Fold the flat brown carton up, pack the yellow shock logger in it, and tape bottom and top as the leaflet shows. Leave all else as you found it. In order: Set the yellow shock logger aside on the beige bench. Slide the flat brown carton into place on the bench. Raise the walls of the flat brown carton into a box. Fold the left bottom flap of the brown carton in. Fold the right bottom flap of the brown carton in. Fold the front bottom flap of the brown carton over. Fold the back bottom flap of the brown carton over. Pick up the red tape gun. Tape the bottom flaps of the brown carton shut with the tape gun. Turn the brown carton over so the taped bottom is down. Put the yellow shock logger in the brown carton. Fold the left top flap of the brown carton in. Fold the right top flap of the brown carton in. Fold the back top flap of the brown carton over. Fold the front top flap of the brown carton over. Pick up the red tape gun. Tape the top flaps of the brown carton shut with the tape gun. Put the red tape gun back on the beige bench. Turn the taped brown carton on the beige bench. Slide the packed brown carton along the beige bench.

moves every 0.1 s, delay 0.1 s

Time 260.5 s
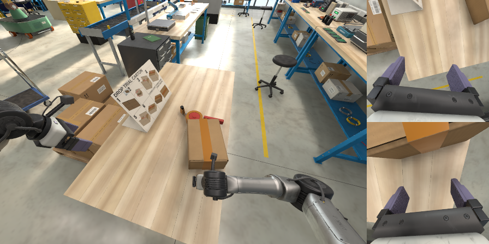C550 R522660293500595531600501497094e603627274 L406599313526591533578500437094e363583228 E488550

R501500500 L500500500500500500500
hold
R500500502
R503502514500499501500
R507505528
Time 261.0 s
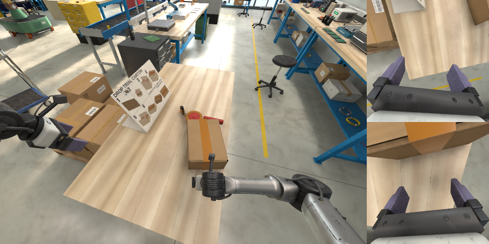C550 R522661294501595531600500499094e603627274 L405598312526591533579500438094e362583226 E488550

R509506534500498500500
R508505533
R504502526501499500500
R501501519
R499500520503500500500
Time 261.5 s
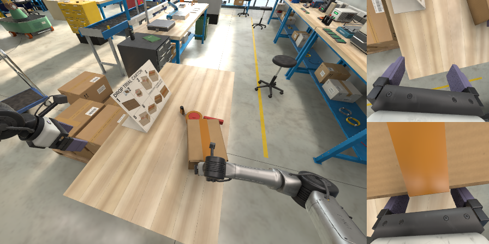C550 R526663308500595531600500501094e605623275 L405598313526591533578500438094e362583226 E488550

R499500524504500500500
R500499528504500500500 L500500501
R500500530505500500500
R500500531505500500500
R500500531505500500500
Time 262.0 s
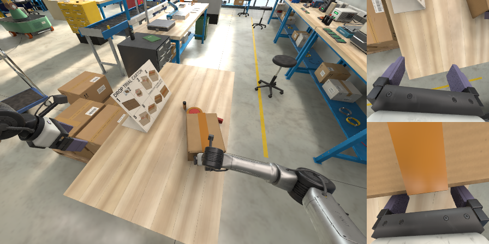C550 R526664322500593537600500502094e603622278 L405598312526591533578500438094e362583227 E488550

R499500531505500501500e494494508
R499500530504500501500
R500500530504500500500
R500500530505500500500
R499500530505500500500
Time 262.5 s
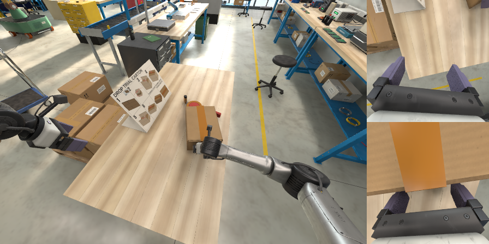C550 R525664337499590543600500502094e599619282 L405598312526591533578500438094e362583227 E488550

R499500531505499500500
R500500531505499500500
R500500530504500501500
R499500530504500501500
R499500530505500500500
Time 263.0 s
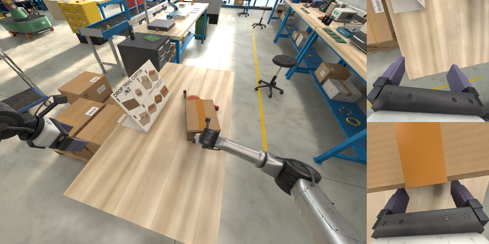C550 R525664355498586552600500503094e594618285 L405598312526591533578500438094e362583227 E488550

R499500530505500500500
R500500531505500500500
R500499531504500500500
R500500530504500500500
R500500530505500500500
